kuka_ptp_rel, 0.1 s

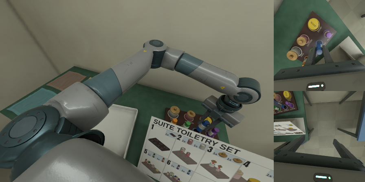R joints 20 129 -9 121 129 -84 18, 341 -496 373, 0 0 -100, 0 -100 0, 128. L joints 93 1 -96 97 -87 84 -110, 501 -122 116, -1 0 -100, -43 -90 0, 29. Torso joints 675. Base. Head 34 46. Camera 121 43 602, 57 40 -72, 57 -82 0

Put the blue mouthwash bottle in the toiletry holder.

L: PTP_REL {A1 -0.27, A2 -0.01, A3 -0.22, A4 0.05, A5 -0.30, A6 -0.21, A7 0.09}
L: GRIP(24.4)
